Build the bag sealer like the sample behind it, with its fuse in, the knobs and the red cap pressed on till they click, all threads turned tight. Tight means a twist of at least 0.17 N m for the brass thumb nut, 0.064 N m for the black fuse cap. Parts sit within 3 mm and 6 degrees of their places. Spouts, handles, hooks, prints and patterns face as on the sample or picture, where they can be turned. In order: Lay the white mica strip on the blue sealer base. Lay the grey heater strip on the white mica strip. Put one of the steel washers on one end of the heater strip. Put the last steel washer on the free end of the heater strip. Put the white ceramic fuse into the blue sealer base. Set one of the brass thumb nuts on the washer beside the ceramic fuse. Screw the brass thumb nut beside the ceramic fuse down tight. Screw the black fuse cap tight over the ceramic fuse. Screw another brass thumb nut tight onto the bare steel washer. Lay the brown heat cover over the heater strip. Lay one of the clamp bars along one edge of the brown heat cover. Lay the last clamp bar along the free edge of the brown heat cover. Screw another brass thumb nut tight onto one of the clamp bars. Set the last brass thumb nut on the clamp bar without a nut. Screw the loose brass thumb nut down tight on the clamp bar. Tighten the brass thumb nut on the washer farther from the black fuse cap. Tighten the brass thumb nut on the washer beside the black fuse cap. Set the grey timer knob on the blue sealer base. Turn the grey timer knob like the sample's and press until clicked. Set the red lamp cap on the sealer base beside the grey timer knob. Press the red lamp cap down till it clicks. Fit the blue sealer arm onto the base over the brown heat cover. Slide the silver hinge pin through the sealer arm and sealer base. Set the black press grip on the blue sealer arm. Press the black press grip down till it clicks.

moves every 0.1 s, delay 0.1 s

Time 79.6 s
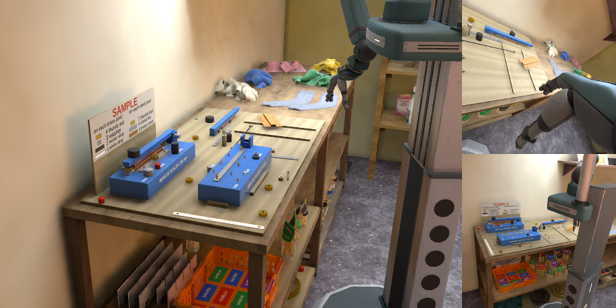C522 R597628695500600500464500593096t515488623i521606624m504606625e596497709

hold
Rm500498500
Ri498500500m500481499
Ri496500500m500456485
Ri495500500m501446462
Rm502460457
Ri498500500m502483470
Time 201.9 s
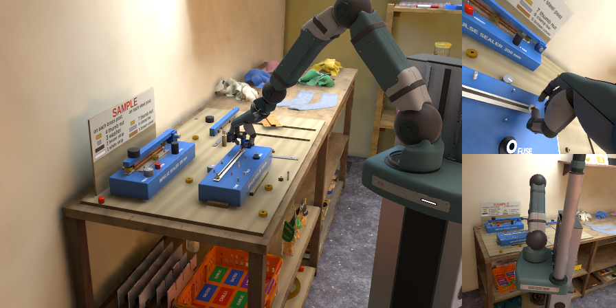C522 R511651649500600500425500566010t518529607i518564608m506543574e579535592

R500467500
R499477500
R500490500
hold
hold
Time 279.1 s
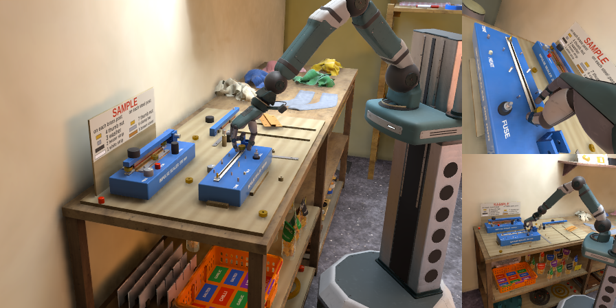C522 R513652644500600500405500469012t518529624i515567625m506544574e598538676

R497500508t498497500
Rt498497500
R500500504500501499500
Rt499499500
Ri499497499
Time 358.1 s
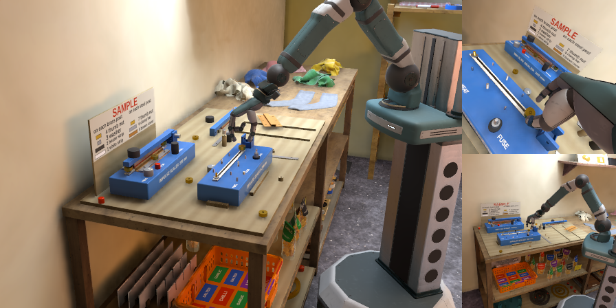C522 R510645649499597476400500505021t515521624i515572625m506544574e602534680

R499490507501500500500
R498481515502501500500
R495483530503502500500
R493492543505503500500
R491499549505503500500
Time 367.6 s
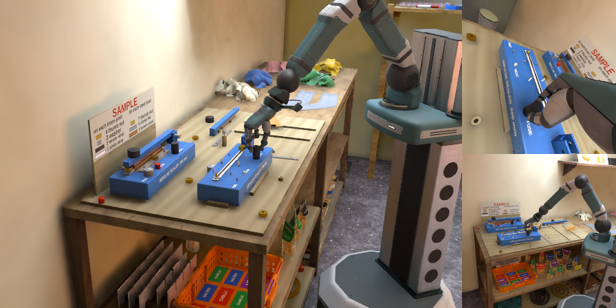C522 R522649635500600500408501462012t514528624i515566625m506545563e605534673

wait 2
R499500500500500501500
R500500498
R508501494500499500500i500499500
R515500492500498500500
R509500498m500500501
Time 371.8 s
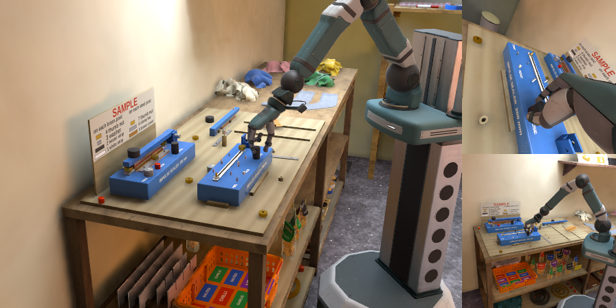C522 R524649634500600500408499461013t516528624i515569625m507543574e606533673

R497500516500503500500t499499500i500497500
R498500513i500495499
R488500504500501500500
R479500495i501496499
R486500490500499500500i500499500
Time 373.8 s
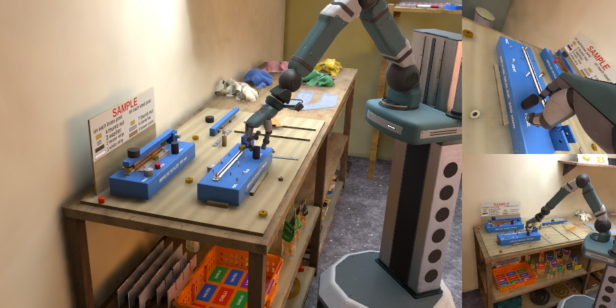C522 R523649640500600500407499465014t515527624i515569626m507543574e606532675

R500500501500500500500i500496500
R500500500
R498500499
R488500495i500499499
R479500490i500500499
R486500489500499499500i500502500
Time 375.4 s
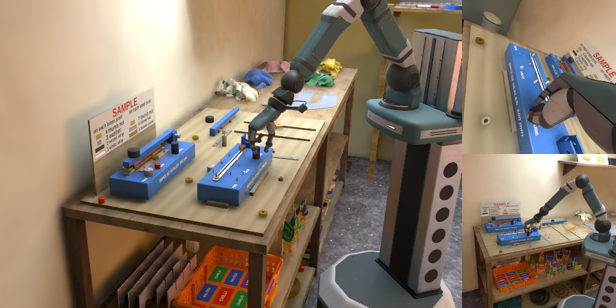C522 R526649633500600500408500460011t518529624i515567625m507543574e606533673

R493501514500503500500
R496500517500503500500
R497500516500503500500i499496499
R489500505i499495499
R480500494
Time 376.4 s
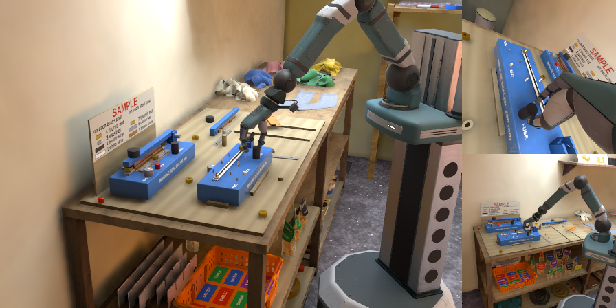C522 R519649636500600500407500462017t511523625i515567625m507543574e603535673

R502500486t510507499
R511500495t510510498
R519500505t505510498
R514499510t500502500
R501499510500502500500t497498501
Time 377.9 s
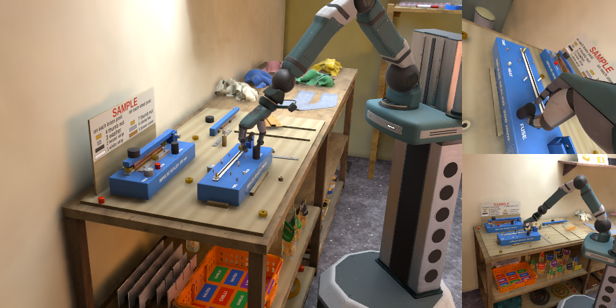C522 R519649636501600500407500464016t512524624i515566625m507543574e603535673

R503500485500497500500t506505500
R501499487t509507500
R502499499t508510499
R504500512499502500500t506511498
R504500513t502508498
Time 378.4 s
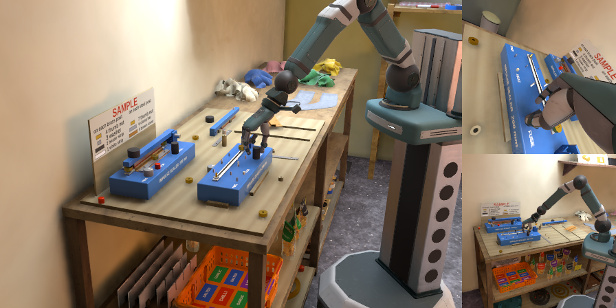C522 R521649632500600501408500460016t517524625i515567625m507543574e603535672

R502500507500501500500t498504499
Rt495502499
R499499501t495501500
R499499501t495501500
Rt496501500
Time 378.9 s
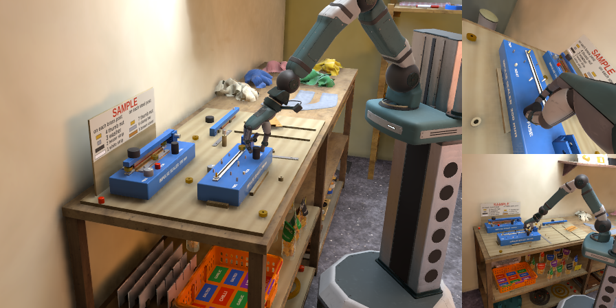C522 R522650635500600500408500462011t519529624i515567625m507543574e604534673

R499500501t496501500
hold
R500500501t497501500
R500500500t498501500
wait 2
Rt500500499
R501500499501498501500t501498499i500502500
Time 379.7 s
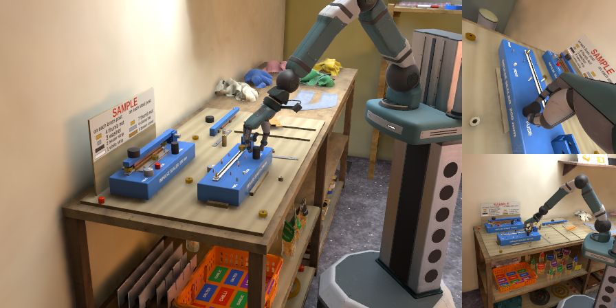C522 R522649636500600500408500462013t513527624i515567625m507543574e604534673

R501499498504492503500
R501499498507488504500t501498500
R501500498508488504500
R501500499507488504500t501499501
R501500499507488505500
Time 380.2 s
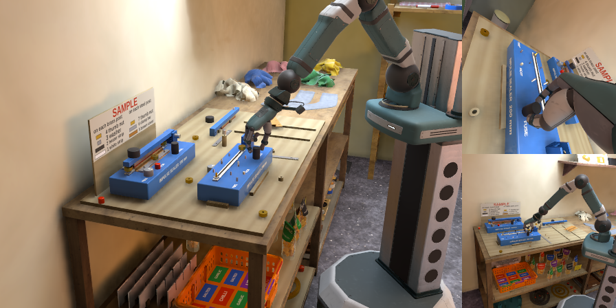C522 R522649635494599510415500448016t514525624i515569625m507543574e605534673

R501500498507488505500
R502501498507488505500
R502501499505491504500
R501500500502496502500
hold
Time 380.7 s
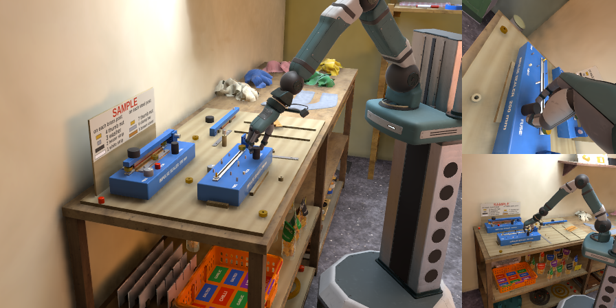C522 R522649635483597518426500433017t515524625i515569625m507543574e605533672

R500500500500500500500
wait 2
Rt500506500i500496500
hold
Rt500506500i500496500
Rt500500499i500496500
Ri500498500
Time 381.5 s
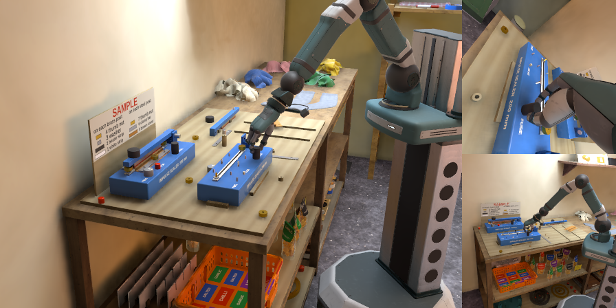C522 R522649635483597519426500432011t515528625i515565625m507543574e605533672

Rt501507498i501496499m500500499
Rt501513498i501493498m500500497
Rt501510498i501495498
Rt501508499i500496499m500500497
Rm500500497
Rt501508498i500495499m500500497
Rt501510497i501493498m500500497
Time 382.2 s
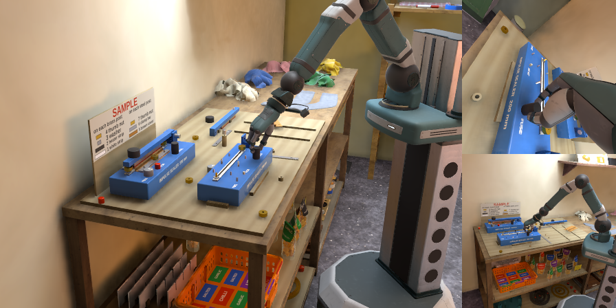C522 R522649635483597519426500432010t515529625i515564625m507544570e606533672

R499500500t501511497i501492498m500500497
R499500500499502499500t502513497i502490497m500500497
R498500501496507497500t502514496i501489497m500500497
R498499501494511495500m500500497
R498499501493512494500i501489497m500501498
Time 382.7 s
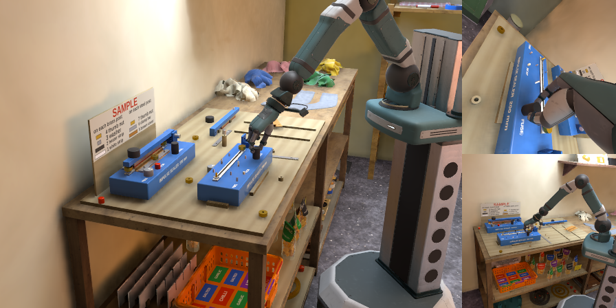C522 R522649635487598516422500437009t514529624i515564625m507544565e605533672

R498500502492513495500
R498500502492513495500
R498500502492513496500
R498500502492513496500t506514496m500501499
R499499502493511497500
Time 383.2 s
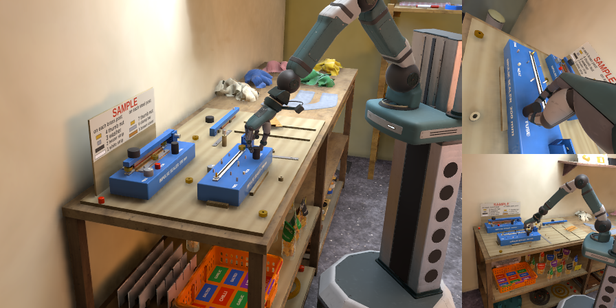C522 R522649635498600503410500457010t512529624i515563625m507545563e604534673

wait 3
Rt503507499i501495499
Rt499500500i500499500
Rt500498500i500502500
Rt500496500i500504500
Rt501494500i500507500m500500502
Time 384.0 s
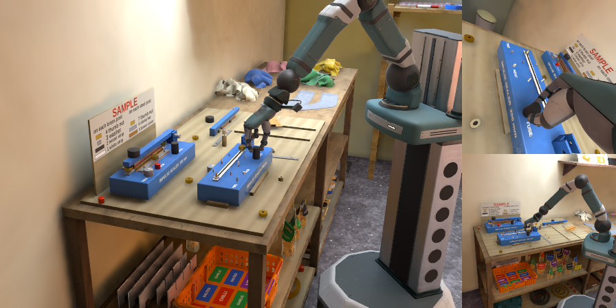C522 R522649635500600499407500463013t513527624i515564625m507545563e605534673

Rt502494500i500506500m500499506
Rt502497500
Ri500502500m499500506
R500498500m499500505
R500494500m500499505
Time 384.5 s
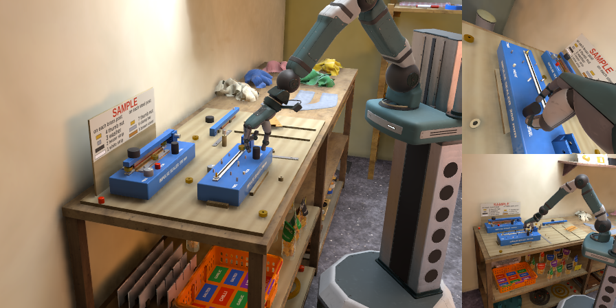C522 R522649635500600499407500463021t515521624i515571625m506545570e604534673

R500489500
R500484500
R500486500
R500492500
hold
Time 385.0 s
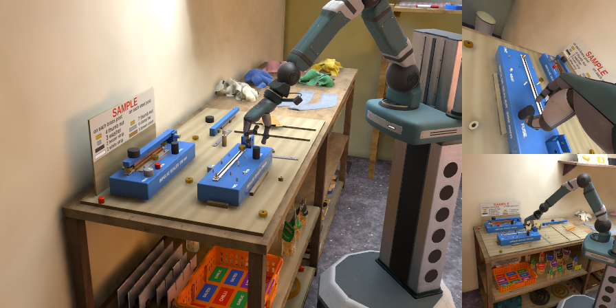C522 R522643635500600499407500463021t515521624i515572625m507543574e608531675

R500500500
hold
R497496499
R490488498
R478488495
R464498491500501500500
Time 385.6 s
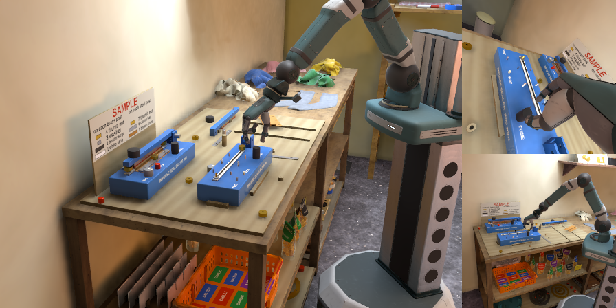C522 R520641635500600499407500464021t515521624i515572625m507543574e608531675

R456510488
R454516487
R455517488
R455517488500500501500
R454518488
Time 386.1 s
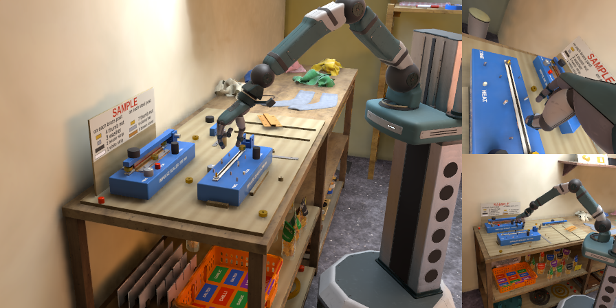C522 R498645629501600500406500465021t515521624i515572625m507543574e593544670

R454519489500501501500
R456519489
R457520489
R463520490500500501500
R473521493
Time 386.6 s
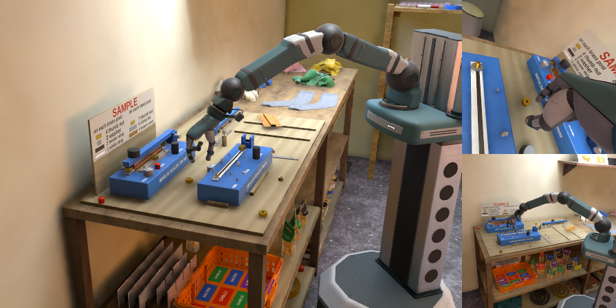C522 R475655623501600500406501465021t515521624i515572625m507543574e578570665

R484515497
R494507499
hold
hold
hold
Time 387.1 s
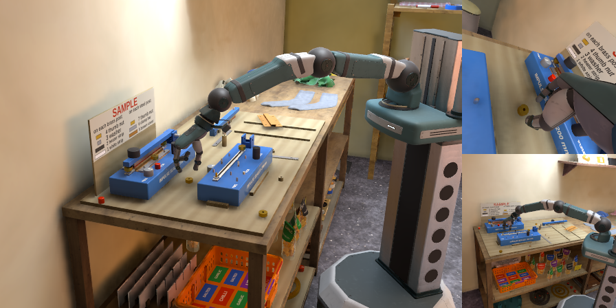C522 R467661621500600500406500465021t515521624i515572625m507543574e573585664

R501507496
R503513492500499500500
R503516493
R501515498
R500512500
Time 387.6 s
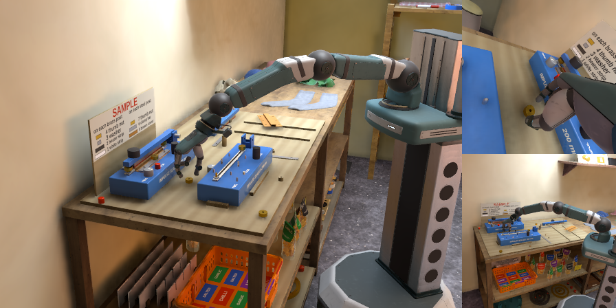C522 R468665618500600500407500464021t515521624i515572625m507543574e573587663

R500508500
R500504500
R500501500
hold
Rt500506500i500496500
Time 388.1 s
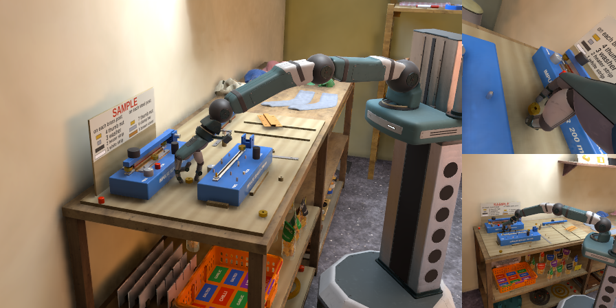C522 R468669618500600500407500464021t515521624i515572625m507543574e573590663

hold
Rt500505500i500496500
Rt500505500i500496500
Rt500505500i500496500
Rt500505500i500496500
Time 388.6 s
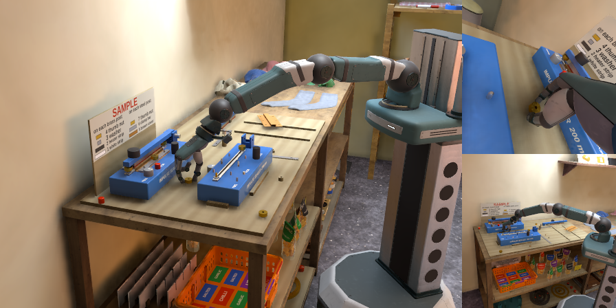C522 R468669618500600500407500464012t515528625i515567625m507543574e573590662

Rt500502499i500498499
Rt501507498i501493498m500500499
Rt501512496i502488496m500500497
hold
Rt501512497i501488497m500500497
Rm500500497
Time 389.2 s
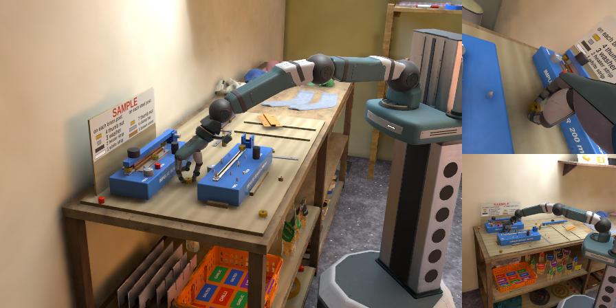C522 R468669618500600500407500464009t515531624i516565625m507544571e573590662

Rt502512497m500500497
Rm500500497
hold
Rm500500497
hold
R500497500m500500497
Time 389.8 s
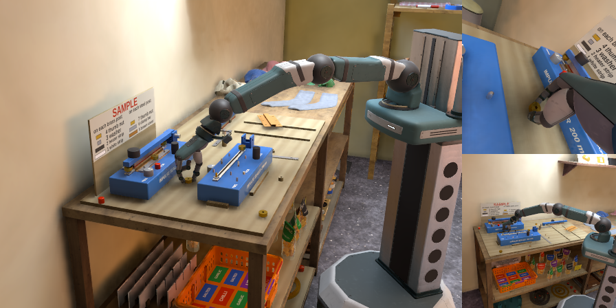C522 R468669618500600500407500464009t515531624i515565625m507544566e573590662

R502485498
R505471495500499500500
R513462486500497500500m500501499
R521461476500495500500
R528465468500494500500
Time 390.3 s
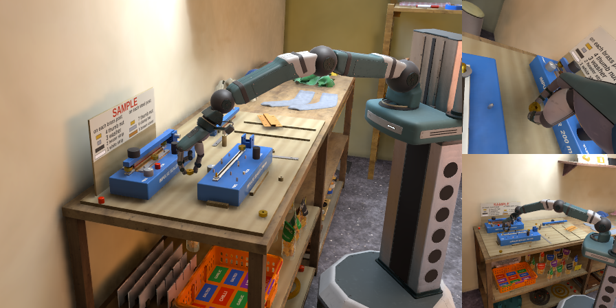C522 R471659616500600500407500463009t515531624i515565625m507544563e575581662

R531471465500493499500
R533476462500493499500
R533483463500493500500
R526497470500494500500
R517510480500496500500
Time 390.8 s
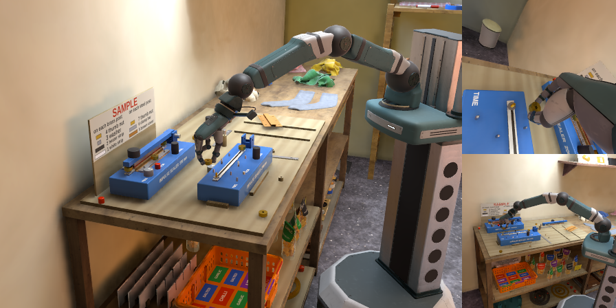C522 R486645598500600500412500452009t515531624i515565625m507545563e584565656

R507511490
hold
R501500499500500499500
R501500500
hold
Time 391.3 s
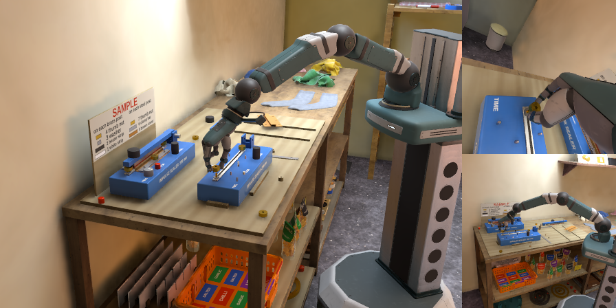C522 R491647592500600500414500449009t515531624i515565625m507545563e585565653

R500500500
R500503500
R501507500
R501509500
R500508500
